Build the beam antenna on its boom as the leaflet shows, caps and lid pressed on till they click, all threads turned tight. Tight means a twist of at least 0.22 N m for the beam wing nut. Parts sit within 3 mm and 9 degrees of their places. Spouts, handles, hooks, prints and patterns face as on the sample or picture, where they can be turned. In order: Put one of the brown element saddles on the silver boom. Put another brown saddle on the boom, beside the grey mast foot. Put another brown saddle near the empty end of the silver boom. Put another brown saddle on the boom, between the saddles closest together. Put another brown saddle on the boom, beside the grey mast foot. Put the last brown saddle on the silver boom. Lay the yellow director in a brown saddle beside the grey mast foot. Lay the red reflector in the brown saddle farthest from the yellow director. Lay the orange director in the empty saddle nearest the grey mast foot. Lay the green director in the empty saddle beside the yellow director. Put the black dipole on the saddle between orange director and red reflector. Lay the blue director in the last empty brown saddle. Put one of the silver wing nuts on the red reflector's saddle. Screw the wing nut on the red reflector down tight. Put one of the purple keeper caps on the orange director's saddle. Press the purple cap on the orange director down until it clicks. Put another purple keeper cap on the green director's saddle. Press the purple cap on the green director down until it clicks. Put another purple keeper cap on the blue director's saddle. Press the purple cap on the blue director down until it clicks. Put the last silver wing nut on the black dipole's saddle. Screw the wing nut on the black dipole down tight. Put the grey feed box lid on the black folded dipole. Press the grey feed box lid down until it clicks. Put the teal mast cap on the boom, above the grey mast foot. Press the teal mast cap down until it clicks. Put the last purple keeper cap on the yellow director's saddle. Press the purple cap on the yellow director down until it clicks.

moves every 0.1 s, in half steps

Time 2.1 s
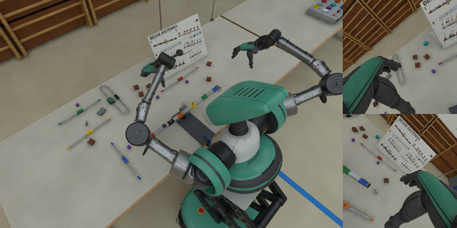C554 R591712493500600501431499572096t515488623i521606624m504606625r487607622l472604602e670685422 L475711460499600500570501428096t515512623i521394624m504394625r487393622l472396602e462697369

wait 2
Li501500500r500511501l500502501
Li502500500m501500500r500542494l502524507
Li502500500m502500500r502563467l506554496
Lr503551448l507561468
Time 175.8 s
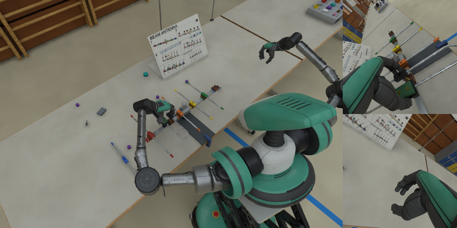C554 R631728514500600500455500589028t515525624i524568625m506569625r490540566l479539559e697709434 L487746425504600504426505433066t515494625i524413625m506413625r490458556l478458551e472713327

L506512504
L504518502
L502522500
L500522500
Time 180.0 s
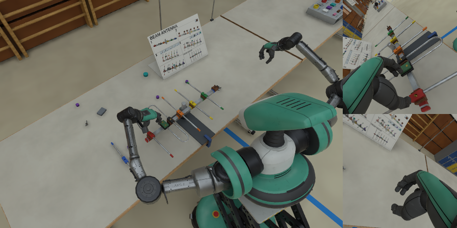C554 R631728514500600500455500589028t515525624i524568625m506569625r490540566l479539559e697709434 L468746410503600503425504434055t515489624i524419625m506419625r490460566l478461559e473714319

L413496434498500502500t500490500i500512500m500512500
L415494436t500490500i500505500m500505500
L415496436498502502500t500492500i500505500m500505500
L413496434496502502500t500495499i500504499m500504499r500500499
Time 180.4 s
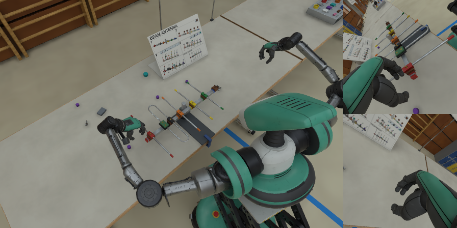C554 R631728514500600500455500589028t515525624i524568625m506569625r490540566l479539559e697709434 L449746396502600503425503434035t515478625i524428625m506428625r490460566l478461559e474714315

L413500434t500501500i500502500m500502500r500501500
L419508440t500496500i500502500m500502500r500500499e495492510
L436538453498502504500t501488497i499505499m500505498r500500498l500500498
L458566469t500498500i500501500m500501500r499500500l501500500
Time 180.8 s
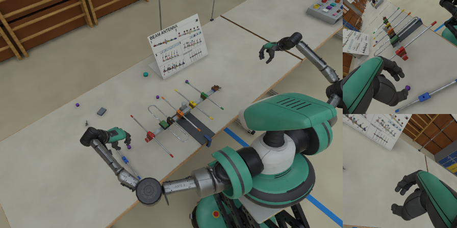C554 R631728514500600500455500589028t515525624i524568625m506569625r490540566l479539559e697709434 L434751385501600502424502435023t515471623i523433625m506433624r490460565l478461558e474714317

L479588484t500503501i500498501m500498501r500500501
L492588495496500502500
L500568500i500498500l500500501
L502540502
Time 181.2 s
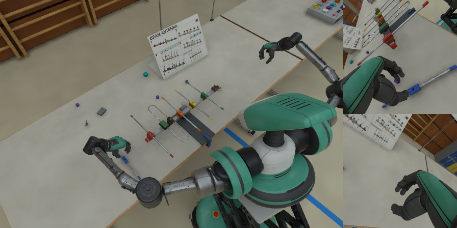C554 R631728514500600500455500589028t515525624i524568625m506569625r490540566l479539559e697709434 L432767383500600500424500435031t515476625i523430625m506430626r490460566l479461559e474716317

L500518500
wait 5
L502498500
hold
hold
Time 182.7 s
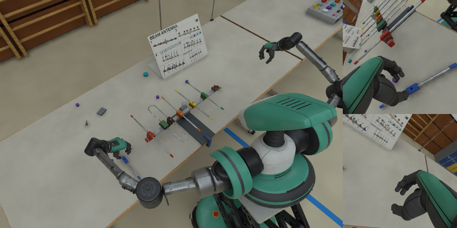C554 R631728514500600500455500589028t515525624i524568625m506569625r490540566l479539559e697709434 L432770384500600500424500435032t515476625i523429625m506430626r490460566l479461560e474717318

L494550500
L496550502
L498540500t500498500i500502500m500503500
L500528500t500495499i500501500m500502499
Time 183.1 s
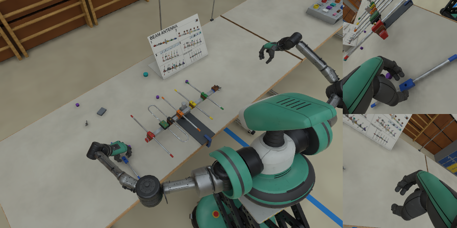C554 R631728514500600500455500589028t515525624i524568625m506569625r490540566l479539559e697709434 L431780384500600500424500435031t515476625i523430625m506430626r490460566l479461560e473719320

L500520500t501490498i500503500m500504499r500500498l500500498
L500512500t500499500i500499500m500501500r499500500l501500500
Lt500503500i500502500l500500501
Li500501500r500500501l500500501
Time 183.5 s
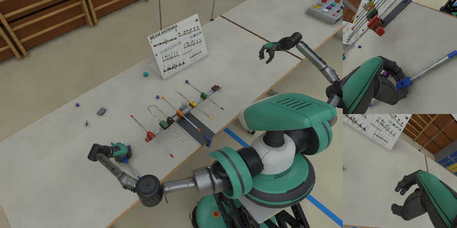C554 R631728514500600500455500589028t515525624i524568625m506569625r490540566l479539559e697709434 L431783384500600500424500435025t515472624i523431625m506433625r490460566l479461559e473720320

Lt500498500i500502500m500503500
Li500504500m500505500
Li500504500m500505500
Lt500496500i500504500m500505500
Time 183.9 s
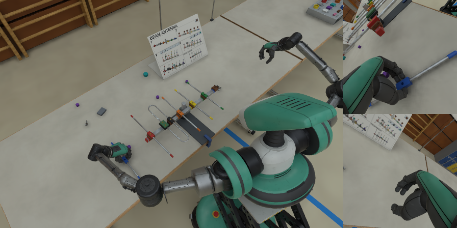C554 R631728514500600500455500589028t515525624i524568625m506569625r490540566l479539559e697709434 L431783384500600500424500435019t515470624i523435625m506437625r490460566l479461560e473720320

Li500505500m500505500
Lt499499500m500501500
Lt499502500i500505500
Lt500496499i500501500m500503499
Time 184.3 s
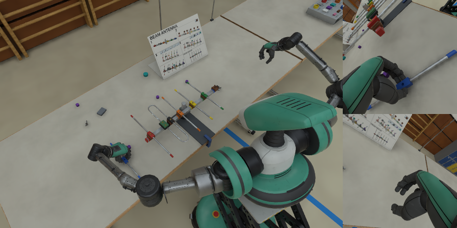C554 R631728514500600500455500589028t515525624i524568625m506569625r490540566l479539559e697709434 L431783384500600500424500435016t515470625i524439626m506439626r490460566l479461560e473720320

Lt501487496i499503498m500507497r500500498l500500498
Lt502479493i499506497m500510496r500500497l501500497
Lt502479493i499508497m499510496
Lt502481494r500500497l501499497
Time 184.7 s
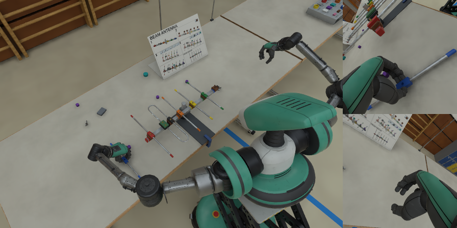C554 R631728514500600500455500589028t515525624i524568625m506569625r490540566l479539559e697709434 L431783384500600500424500435013t515468624i524439625m507440625r490460564l479461557e473720320

Li498509497m499510495r500500497
Ll500500498
Lr500500497l500500498
L500496500
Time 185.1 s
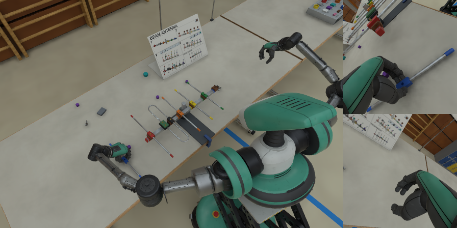C554 R631728514500600500455500589028t515525624i524568625m506569625r490540566l479539559e697709434 L431783384500600500424500435013t516468624i523439625m506440625r490460560l479460554e473720320

L502484500i499509497r500499497l500499498
L502468500
L500440498
L500414498r500499498l500499498
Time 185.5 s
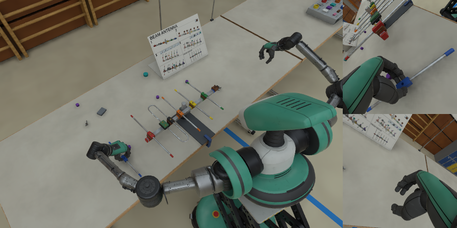C554 R631728514500600500455500589028t515525624i524568625m506569625r490540566l479539559e697709434 L431776384500600500424500435013t516468624i523439625m506440625r490459558l479459552e474719319

L500396500
L502390502
L506390506t501481494r499498499
L515396513
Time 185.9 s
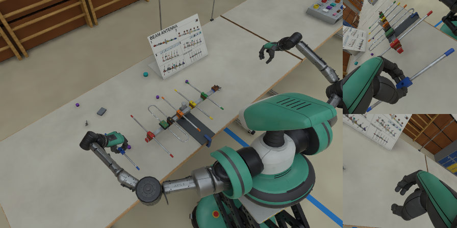C554 R631728514500600500455500589028t515525624i524568625m506569625r490540566l479539559e697709434 L431753384500600500424500435013t516468624i523439625m506440625r490458556l478458551e473715319

L538420531e498480502
L564446551
L579472564
L584492570500498498500
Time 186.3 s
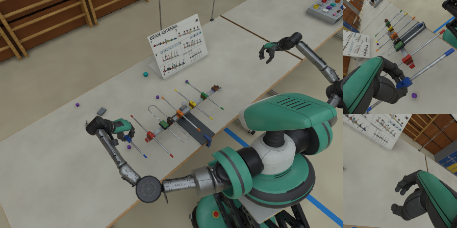C554 R631728514500600500455500589028t515525624i524568625m506569625r490540566l479539559e697709434 L443741394499600500424499435013t516468624i523439625m506440625r490457556l478458551e473712319

L586502572
L586504572
L586502570
L586500572
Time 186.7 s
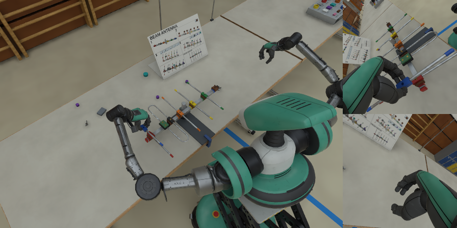C554 R631728514500600500455500589028t515525624i524568625m506569625r490540566l479539559e697709434 L461741409500600500425499434013t516468624i523439625m506440625r490457556l478458551e473713322

L586502572
L586502570e497492536
L586500570
L586500570
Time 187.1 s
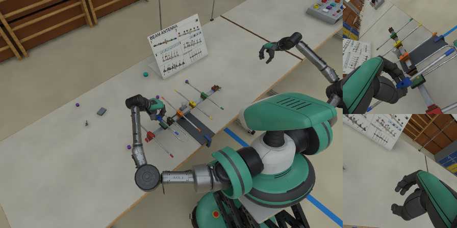C554 R631728514500600500455500589028t515525624i524568625m506569625r490540566l479539559e697709434 L480741425500600500425500434013t516468624i523439625m506440625r490457556l478458551e472712331

L586502572
L584500572502498500500
L584500570e507490564
L586500570e511488567
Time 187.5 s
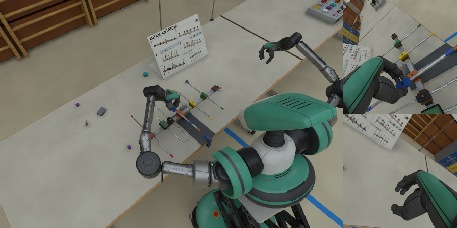C554 R631728514500600500455500589028t515525624i524568625m506569625r490540566l479539559e697709434 L498742440499600500425500434013t516468624i523439625m506440625r490457556l478458551e473711345

L586500570e515492571
L584500570e522490577
L584502570t500481493m500510496e528490578
L584500572e534488580
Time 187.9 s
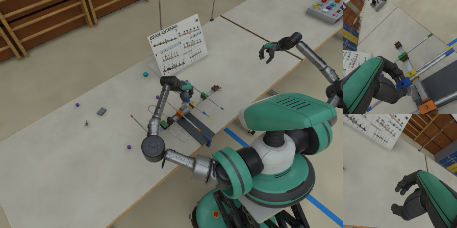C554 R631728514500600500455500589028t515525624i524568625m506569625r490540566l479539559e697709434 L516742455499600500425500434013t516468624i523439625m506440625r490457556l478458551e477709361

L584502572
L584502570500498500500
L584500572
L584498572e560494572
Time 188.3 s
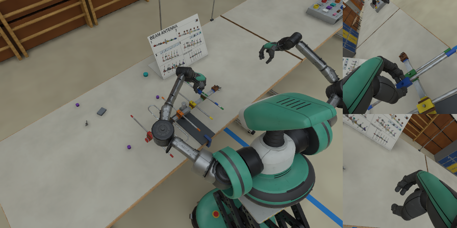C554 R631728514500600500455500589028t515525624i524568625m506569625r490540566l479539559e697709434 L535743471500600499426499433013t515467624i523439625m507440626r490457556l478458551e488707379

L584500570e568490571
L584500570e575490566
L577500566
L567502557
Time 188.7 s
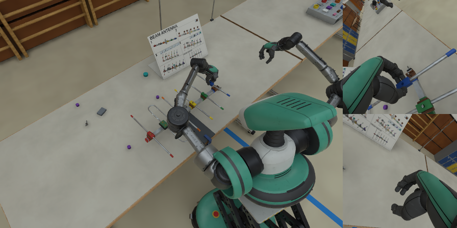C554 R631728514500600500455500589028t515525624i524568625m506569625r490540566l479539559e697709434 L553743486500600499426499433013t515467624i523439625m507440626r490457556l478458551e504706394

L541512537502498500500
L517520517
L502514504
L498504500
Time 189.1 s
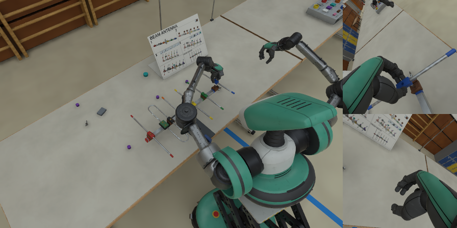C554 R631728514500600500455500589028t515525624i524568625m506569625r490540566l479539559e697709434 L559746491500600500426500433013t515467624i523439625m507440626r490457556l478458551e511707398

hold
hold
L504504496502506500500
L507512491500510500500
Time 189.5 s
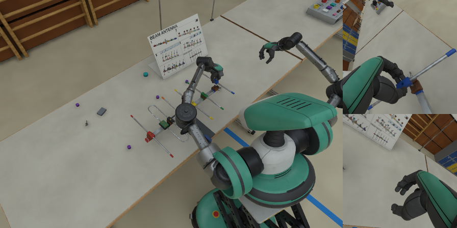C554 R631728514500600500455500589028t515525624i524568625m506569625r490540566l479539559e697709434 L559746490500600501425500434013t515467624i523439625m507440626r490457556l478458551e510708398

L507520491
L504526496500502500500
L500528498
L500524498
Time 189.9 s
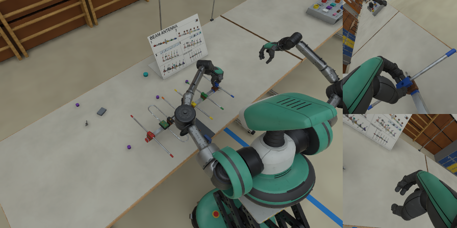C554 R631728514500600500455500589028t515525624i524568625m506569625r490540566l479539559e697709434 L560752489500600500423500436013t515467624i523439625m507440626r490457556l478458551e509711398

L500512500
hold
L500500500
Lt501482494m498511495
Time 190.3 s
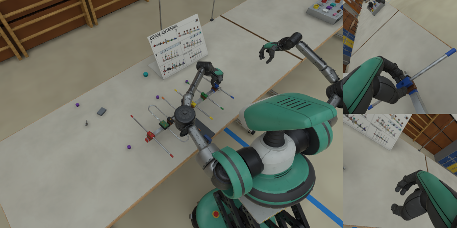C554 R631728514500600500455500589028t515525624i524568625m506569625r490540566l479539559e697709434 L560753489500600500423500436013t515467624i523439625m507440626r490457556l478458551e509712398

hold
hold
L500504500
L500508502
